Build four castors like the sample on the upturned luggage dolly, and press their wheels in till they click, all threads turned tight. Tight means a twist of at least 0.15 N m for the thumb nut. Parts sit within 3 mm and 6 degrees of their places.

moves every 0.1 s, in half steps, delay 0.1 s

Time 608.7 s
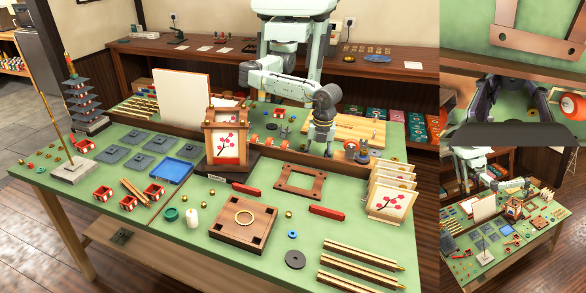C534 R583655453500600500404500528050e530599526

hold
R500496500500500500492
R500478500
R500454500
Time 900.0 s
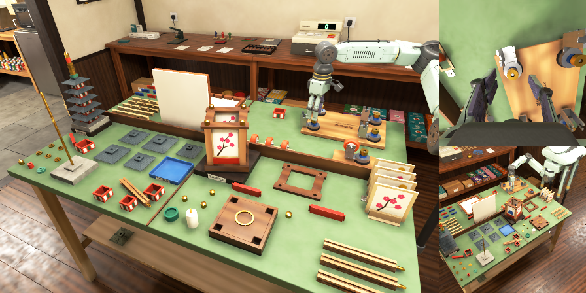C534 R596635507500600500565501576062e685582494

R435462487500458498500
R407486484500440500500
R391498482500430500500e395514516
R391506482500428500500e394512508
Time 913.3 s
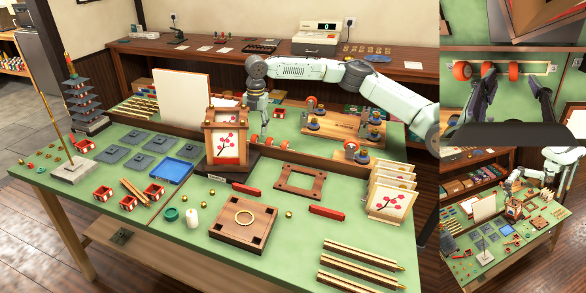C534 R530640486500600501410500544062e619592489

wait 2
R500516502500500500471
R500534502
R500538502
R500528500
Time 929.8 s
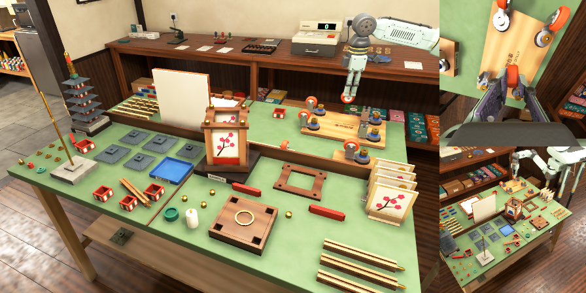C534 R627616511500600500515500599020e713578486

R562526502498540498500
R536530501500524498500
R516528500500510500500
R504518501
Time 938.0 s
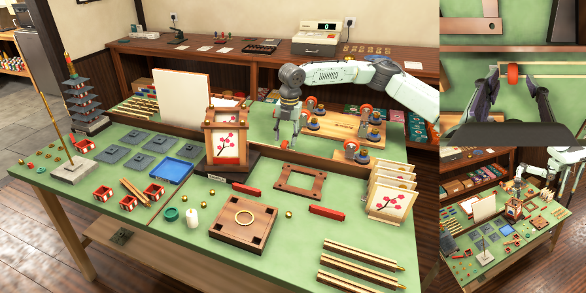C534 R558645473500600501411500545049e645594492

hold
hold
hold
R500500500500500500479
hold
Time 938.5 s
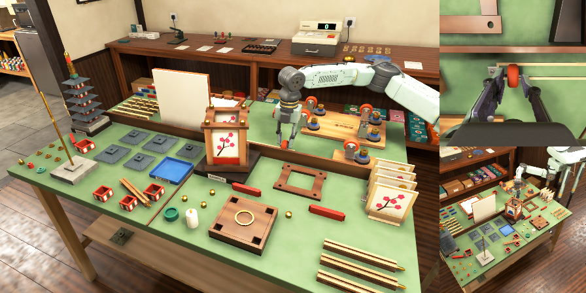C534 R558647473500600501411500545033e645596493

hold
hold
hold
hold
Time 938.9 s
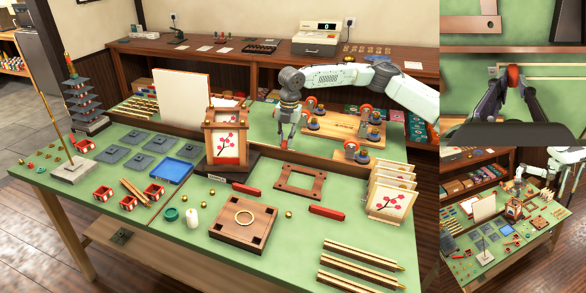C534 R558647473500600501411500545021e646596493

hold
hold
R500488500e502488498
R500466500e503478496
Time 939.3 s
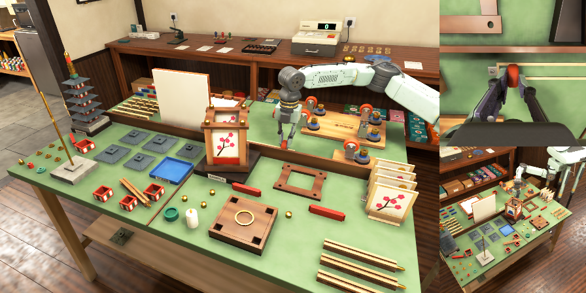C534 R558647473500600501411500545020e645596493

R500436500e499466492
R500410498e498458488
R512408502500508500500e506454489
R532422502500520500500e527460497
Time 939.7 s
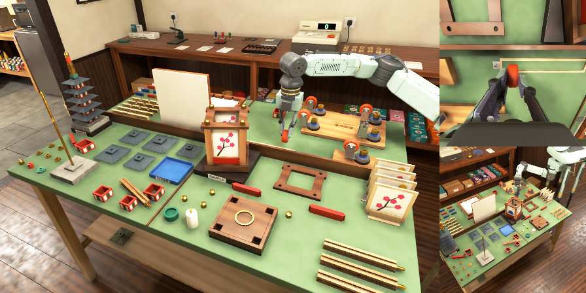C534 R558635473500600500411500545020e645589491

R562448504500536500500e555468509
R590470506500554500500e584474517
R608484508498566498500e605476516
R614490509498572498500e614476511
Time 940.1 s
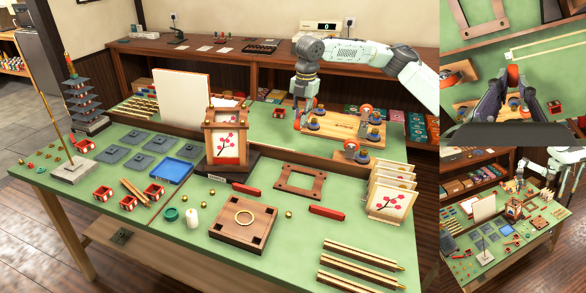C534 R573622474499600501428498570020e656582492

R614490507498572498500e615478503
R616488507498572498500e620478496
R616490507498572498500e619478486
R616490507498572498500e622476476
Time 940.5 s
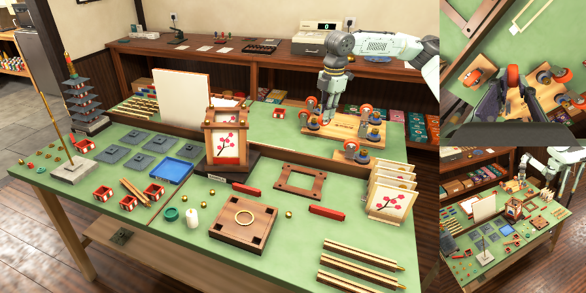C534 R593620475499600501465499594020e680577493

R614490507498570498500e619480467
R612490509498570498500e616488461
R602494508500564498500e599512471
R578502504500548500500e573530483
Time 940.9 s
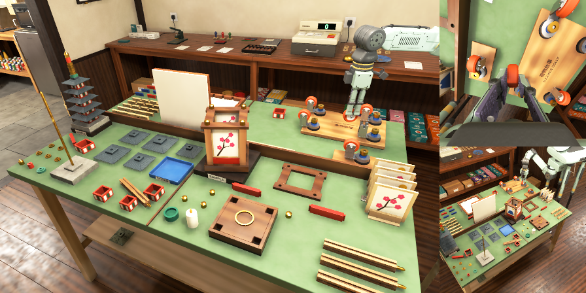C534 R619618477500600501521500598020e705573487

R550516503498532500500e550524489
R522532503498514498500
R504530501
R500518500
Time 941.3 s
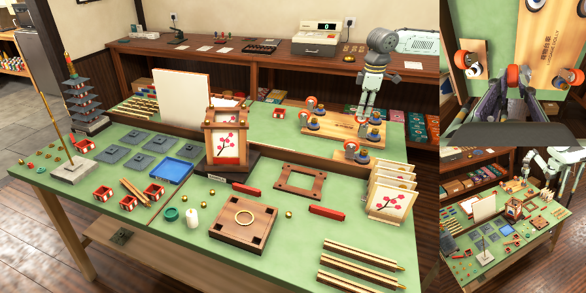C534 R628622477501600500540500592020e716578484

hold
hold
hold
hold
hold
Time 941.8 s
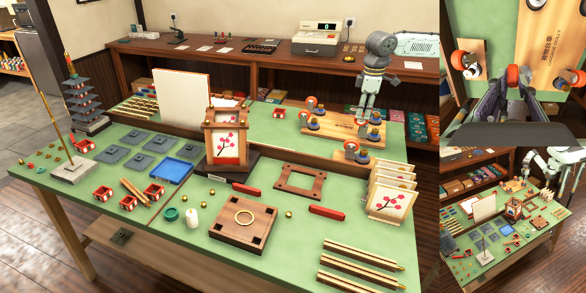C534 R628623477501600500539500592020e716579485

hold
R509500509
R520502519500498502500
R527502524
R529502522
R527504522
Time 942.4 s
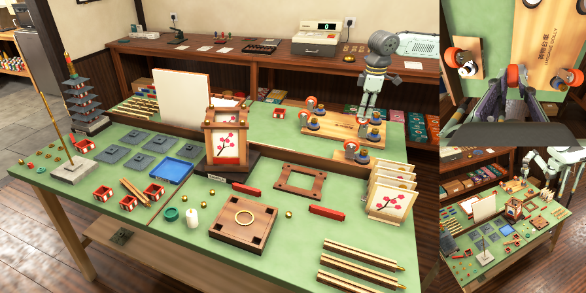C534 R632624480500600500538500592020e720581484

R524508519500498498500
R515514512e513504494
R505520505
R500522500
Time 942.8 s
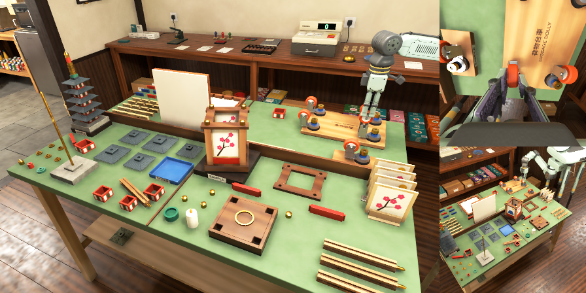C534 R636625484500600500538500593020e724584482

R500522500
R500522500
R500522500
R500522500
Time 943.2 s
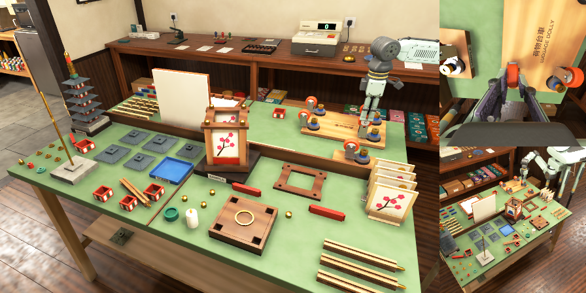C534 R637630484500600500538500593020e725586483

R500520500500502500500
R501512504500510500500
R503506508500520500500
R503508506500516500500
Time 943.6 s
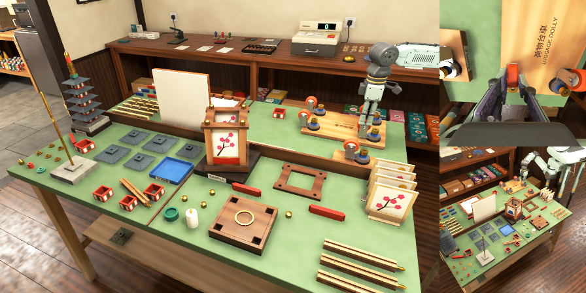C534 R637634484500600500540500592020e725588483

R500516502
R500520500
R500526500500500500500e506506499
R500532500
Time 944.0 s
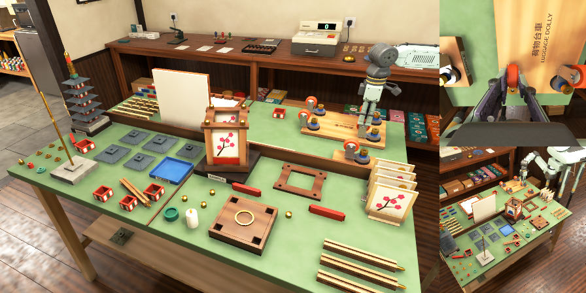C534 R637635485500600500547500588020e726588483

R500534500
R500534500
hold
R502522500
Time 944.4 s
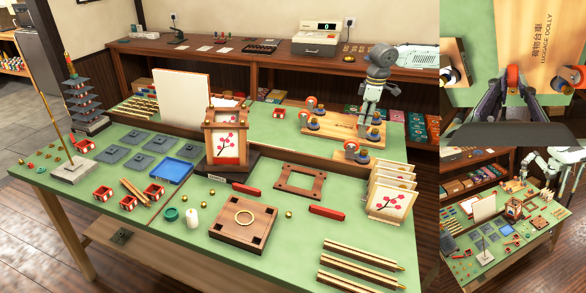C534 R636635485499600500547500588020e726588482

R504510499
R504500499
R502494498
R502492500
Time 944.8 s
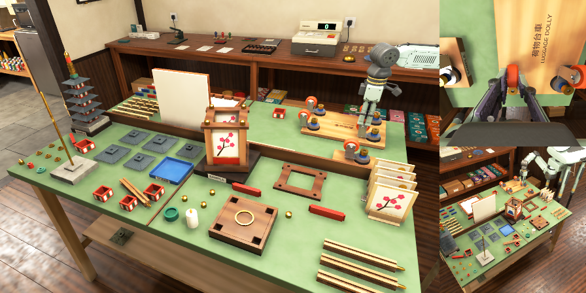C534 R637635485498600501547500588020e727588482

hold
hold
R502494500500500498540
R500494500500500498540
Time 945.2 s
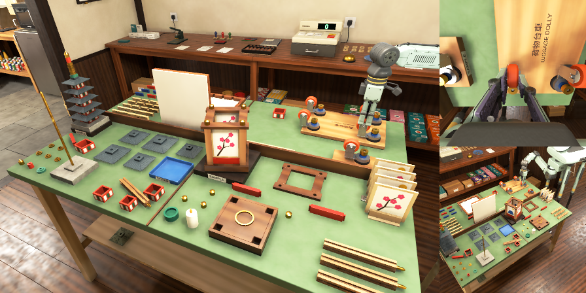C534 R637635485499600500547500588020e727588482

R500494500501500496540
R500494500499498496540
R500494500498500498540
R500496500498500498540
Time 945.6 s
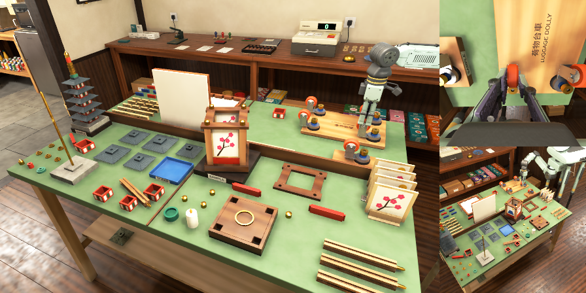C534 R637634485499600501547500588022e726588482

hold
hold
hold
hold
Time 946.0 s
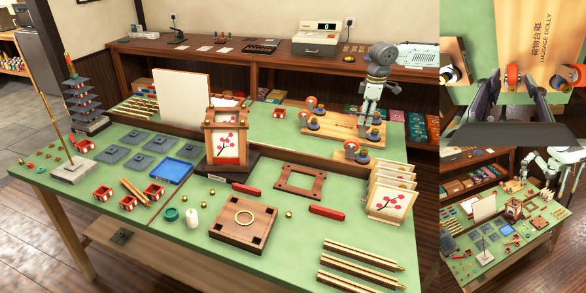C534 R637634485500600500547500588052e726587482

hold
hold
R500498500
R500484500
R500464500
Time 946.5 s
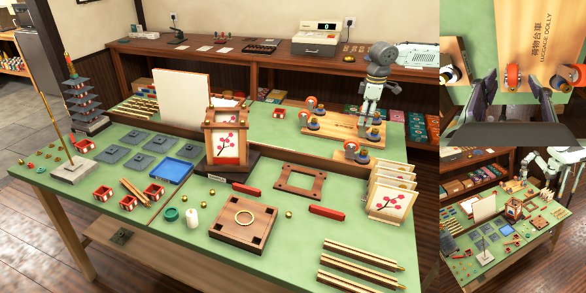C534 R637634485500600500547500588062e726587482

R502442498e497468490
R503424496e496460487
R503412494e492456487
R505412491e489460489
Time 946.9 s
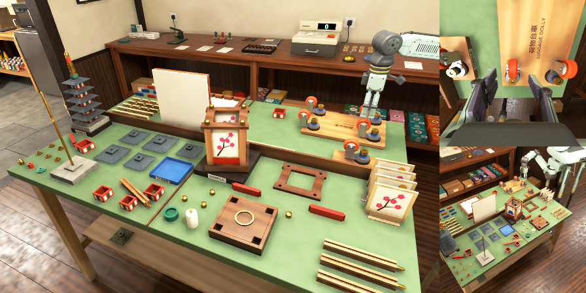C534 R637623485500600500547500588062e725582481

R506416489e490460487
R506424489e486476496
R505444493e486488502
R503462496e490492503
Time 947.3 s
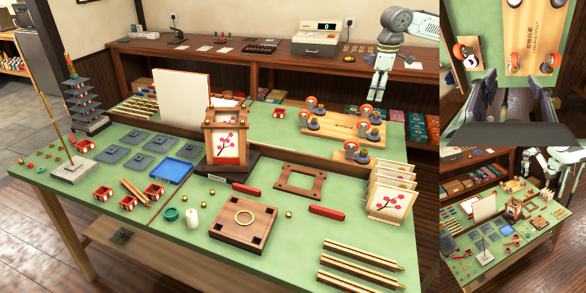C534 R638607483500600500547500588062e723574478

R500482498
hold
hold
hold
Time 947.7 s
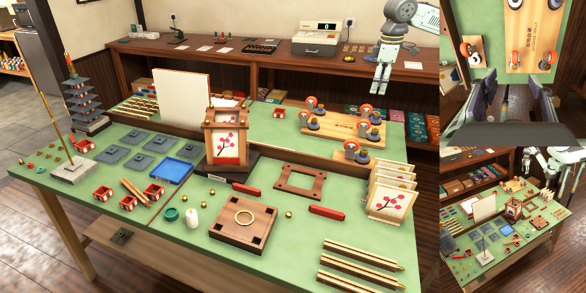C534 R638600482500600500547500588062e722573479

hold
hold
hold
hold
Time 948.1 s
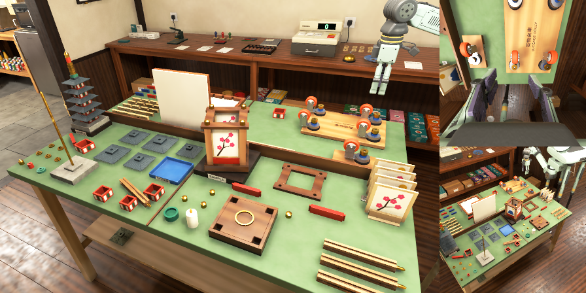C534 R638600482500600500547500588062e722573479

hold
hold
hold
hold
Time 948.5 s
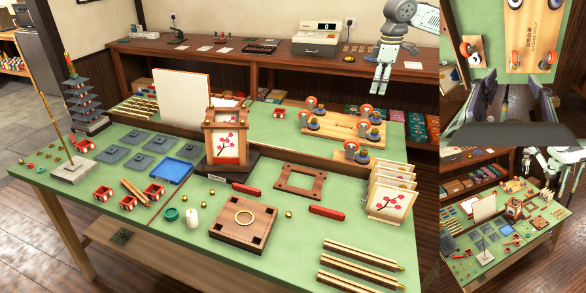C534 R638600482500600500547500588062e722573479

done
